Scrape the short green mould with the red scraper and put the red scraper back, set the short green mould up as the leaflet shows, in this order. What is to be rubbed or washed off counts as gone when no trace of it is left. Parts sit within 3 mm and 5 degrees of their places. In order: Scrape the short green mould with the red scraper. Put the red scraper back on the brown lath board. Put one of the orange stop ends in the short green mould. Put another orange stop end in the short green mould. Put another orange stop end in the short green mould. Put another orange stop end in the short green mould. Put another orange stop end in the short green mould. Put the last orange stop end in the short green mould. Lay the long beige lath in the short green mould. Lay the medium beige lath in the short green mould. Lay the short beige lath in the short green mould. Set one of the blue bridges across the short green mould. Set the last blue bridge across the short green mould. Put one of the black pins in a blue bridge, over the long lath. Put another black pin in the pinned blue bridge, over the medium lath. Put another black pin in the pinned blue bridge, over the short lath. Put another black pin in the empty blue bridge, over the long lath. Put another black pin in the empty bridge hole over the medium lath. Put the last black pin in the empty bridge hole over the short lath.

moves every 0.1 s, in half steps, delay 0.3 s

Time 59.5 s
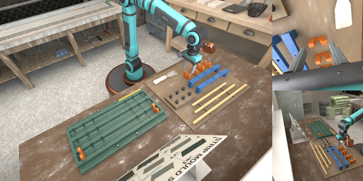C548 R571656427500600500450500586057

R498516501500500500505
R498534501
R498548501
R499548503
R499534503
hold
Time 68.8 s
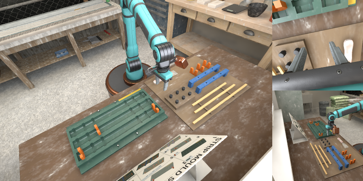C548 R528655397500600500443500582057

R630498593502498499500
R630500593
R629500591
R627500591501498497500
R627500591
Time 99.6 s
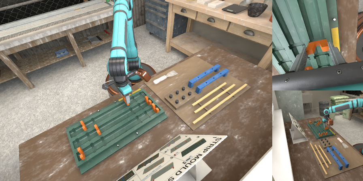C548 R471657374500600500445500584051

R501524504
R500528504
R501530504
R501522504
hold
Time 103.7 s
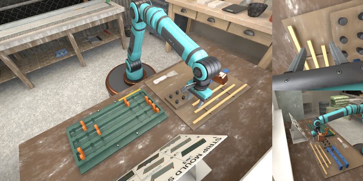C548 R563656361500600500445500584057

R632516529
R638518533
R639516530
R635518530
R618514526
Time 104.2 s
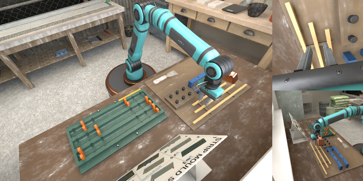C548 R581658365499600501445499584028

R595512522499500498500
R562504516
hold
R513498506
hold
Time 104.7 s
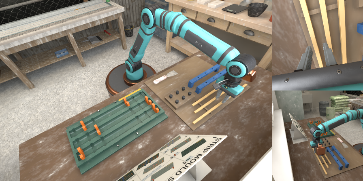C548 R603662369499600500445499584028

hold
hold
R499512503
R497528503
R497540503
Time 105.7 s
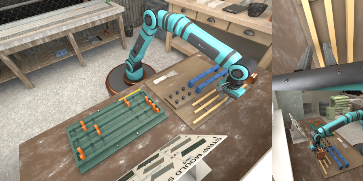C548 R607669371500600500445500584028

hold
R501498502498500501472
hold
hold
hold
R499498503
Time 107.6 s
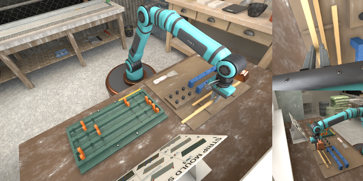C548 R584658364501600500445500584011

R344490461
R345490463
R344490461
R346490460
R346488460
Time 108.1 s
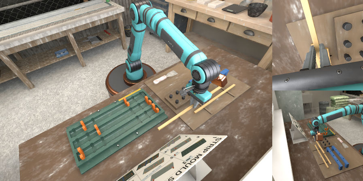C548 R555656356501600500445500584011

R346488460
R346488460
R346490460
R346490460
R344490461
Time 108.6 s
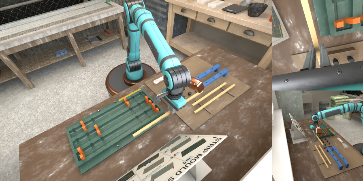C548 R526655348501600500445500584011

R344490461
R344490461
R346492460
R351498461
R368512467
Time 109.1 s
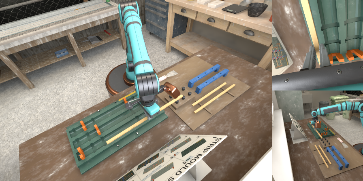C548 R499654340501600500445500584011

R396528472
R431532484
R463524493
hold
hold
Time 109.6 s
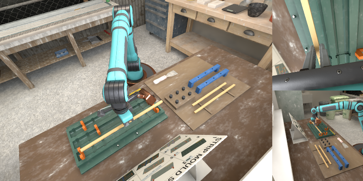C548 R472655333501600500445500584011

hold
hold
R498510501
R498524501
R499532503
R499532503
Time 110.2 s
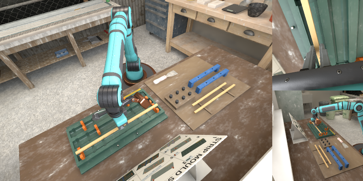C548 R468658332500600500445500584011

R499528503
R499526503
R499526503
R499524503
R499516503
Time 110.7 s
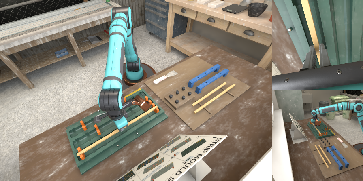C548 R467664332500600500445500584011

hold
hold
hold
R501498504500500500510
R501498502500500500508
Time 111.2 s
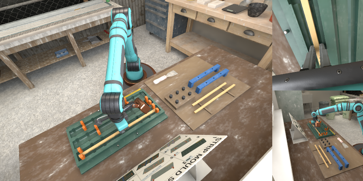C548 R467668332500600500445500584011

hold
hold
R499494503
R500480504
R504460505
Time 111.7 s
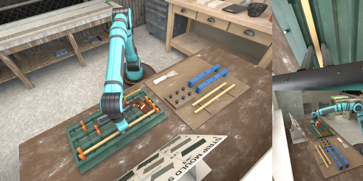C548 R467668332500600500445500584019

R519430510
R541412516
R576416528
R606438539
R633464548
R644484552
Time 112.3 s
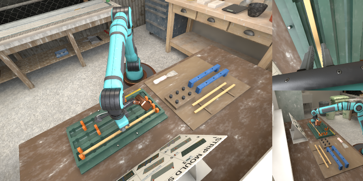C548 R471659333500600500445500584019

R649496555
R649502555
R649502555
R649504555
R649502555
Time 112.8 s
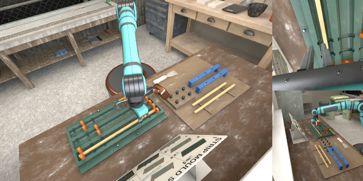C548 R496654341499600500445500584019

R650502556
R650502556
R652502556
R651502554
R651504554
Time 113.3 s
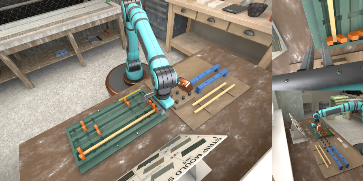C548 R521655350499600500445500584019

R649504555
R649504555
R649502555
R651502554
R651504554
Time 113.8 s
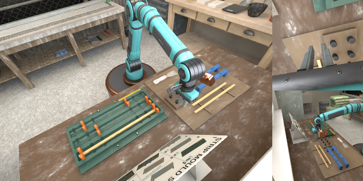C548 R553656362499600500445500584019

R651504554
R646508554
R639512552
R617522544
R591530535
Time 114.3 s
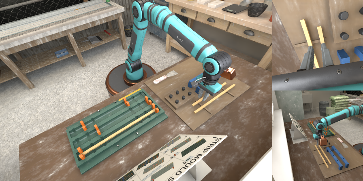C548 R582657372499600500445500584019

R555526523
hold
hold
hold
hold
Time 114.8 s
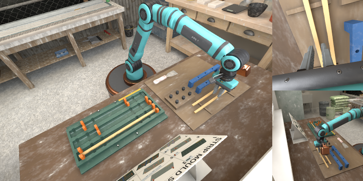C548 R601662379499600500445500584019

R501512502500500500509
R499528503
R499540503
R499542503
R499528503
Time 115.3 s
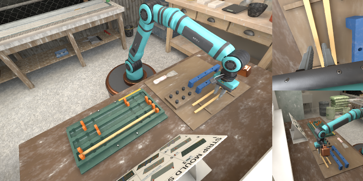C548 R602664379500600500445500584028

hold
hold
hold
hold
R501498502500500500472
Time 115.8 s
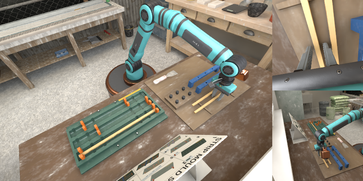C548 R601669379500600500445500584028

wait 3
R499496503
hold
R499488503
R499472503
R489450500
R471426497
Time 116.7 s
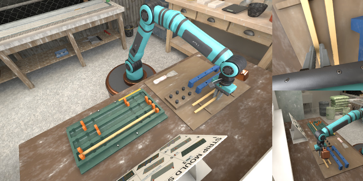C548 R602670379500600500445500584011

R441420491
R407430483
R380454479
R360472474
R354484474
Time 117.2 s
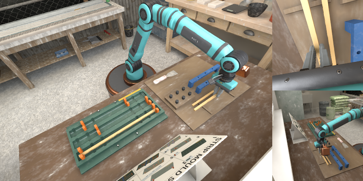C548 R597659378500600500445500584011

R352490475
R352492475
R350492476
R350492474
R350492474
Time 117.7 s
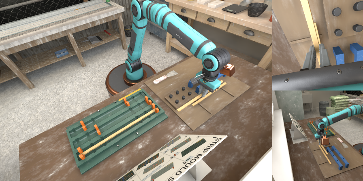C548 R573655373500600500445500583011

R350492474
R351494473
R351492473
R350492474
R350492474
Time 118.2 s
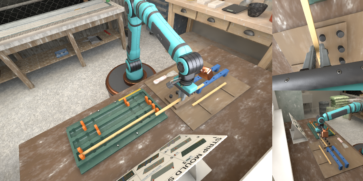C548 R542654367500600500445500584011

R350492474
R352492475
R352492475
R352492475
R350492474
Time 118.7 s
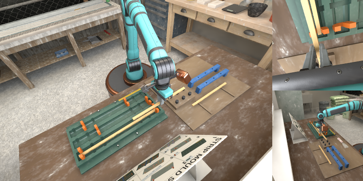C548 R517653362501600500445500583011

R351496473
R354504474
R374518477
R403534483
R438536490
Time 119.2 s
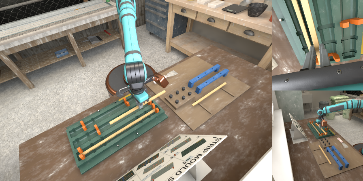C548 R486652356501600500445500583011

R466526496
hold
hold
R499498503
hold
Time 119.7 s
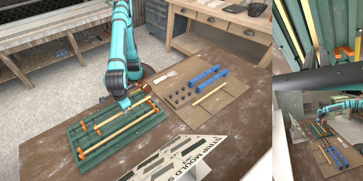C548 R470658353500600500445500584011

hold
R501514502
R501528502
R501540502
R500542504
R500538504
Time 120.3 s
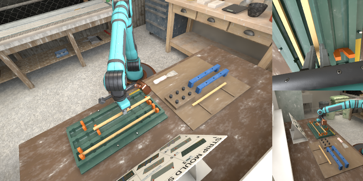C548 R470659353500600500445500584011

R500534504
R501524502
R501514502
hold
hold
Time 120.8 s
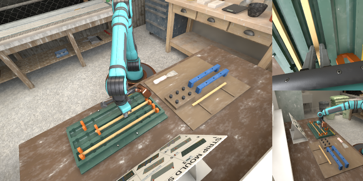C548 R470668353500600500445500584011

R499500503500500500510
R499500503500500500508
hold
hold
R499492503
R501480502
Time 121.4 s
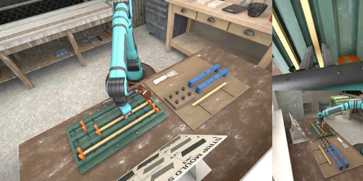C548 R470669353500600500445500584019

R503462503
R520440507
R542424513
R578428523
R607442530
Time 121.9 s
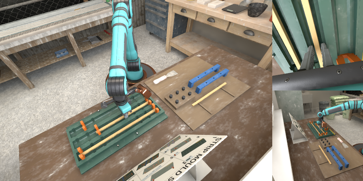C548 R470665353500600500445500584019

R629466537
R639482539
R644490542
R646492541
R646492541
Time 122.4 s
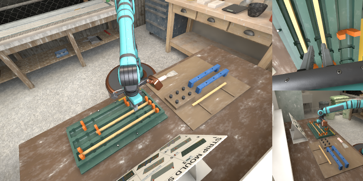C548 R489655358499600500445499584019

R646494541
R646496541
R646496541
R646496541
R644494542
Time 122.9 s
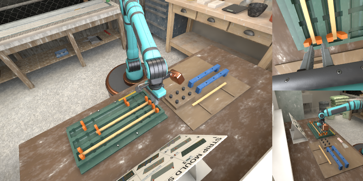C548 R517654366499600500445499584019

R644494542
R644494542
R646494541
R646494541
R646494541
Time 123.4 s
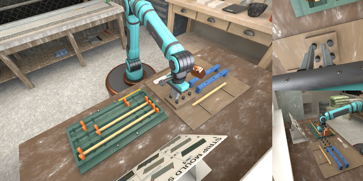C548 R542654373499600500445499584019

R646496541
R646498541
R643498540
R639510539
R628522535
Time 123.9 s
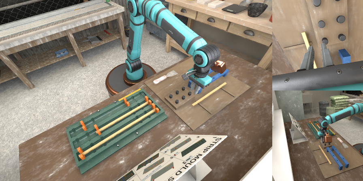C548 R570653380499600500445499584019

R595542529
R561552519
R528544510
hold
hold
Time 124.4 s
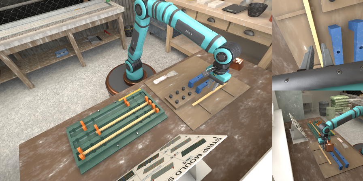C548 R595659387499600500445499584019

hold
hold
R499514503499500498509
R499530503
R499540503
R499540503
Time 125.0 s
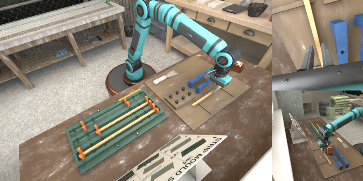C548 R596662387500600500445500584019

R499528503
hold
hold
hold
hold
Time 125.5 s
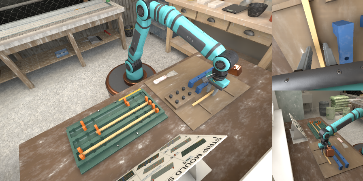C548 R596669387500600500445500584028

R498496501500500500472
hold
hold
hold
hold
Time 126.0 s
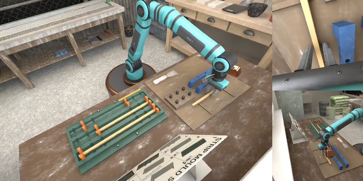C548 R596670387500600500445500584015

hold
R501494502
R501480502
R499462503
R494432502
R480410499
R447410491
R407428483
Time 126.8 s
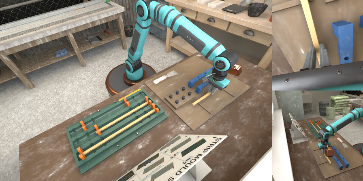C548 R596666387500600500445500584011

R374456477
R358476473
R351490473
R351494471
R350498474
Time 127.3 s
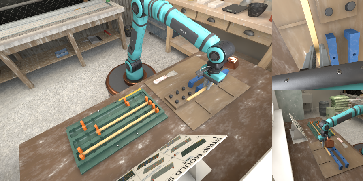C548 R580653384501600500445500584011

R349496472
R350498474
R349496472
R349496472
R349498472
